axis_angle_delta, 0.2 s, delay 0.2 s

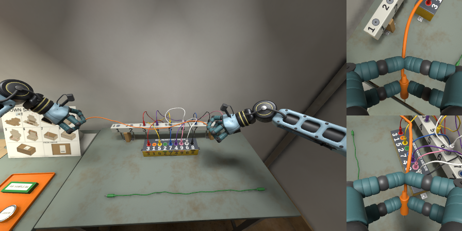R 518 -169 1031, 24 75 -62, 95 -31 0, 0, tips 19 -5 108, 19 7 108, -19 11 107, -19 -11 107. L 552 385 1052, 26 -46 -85, -86 -51 1, 0, tips 19 5 108, 19 -6 108, -19 -11 107, -19 11 107. Base. Camera 141 -2 1395, 81 -3 -59, -3 -100 0

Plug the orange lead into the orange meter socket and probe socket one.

right position: 8.4 3.7 1.3; rotation: 0.77 -0.35 -0.53 19.9; thumb: 0.0 0.8 -0.6; index: 0.0 -1.3 -1.0; middle: 0.0 -1.1 -0.8; ring: 0.0 1.1 -0.8
left position: 11.3 -0.9 2.6; rotation: -0.46 -0.42 0.78 16.1; thumb: 0.0 -0.8 -0.7; index: 0.0 1.2 -1.1; middle: 0.0 1.1 -0.8; ring: 0.0 -1.1 -0.8
base: 0.0 0.0 0.0
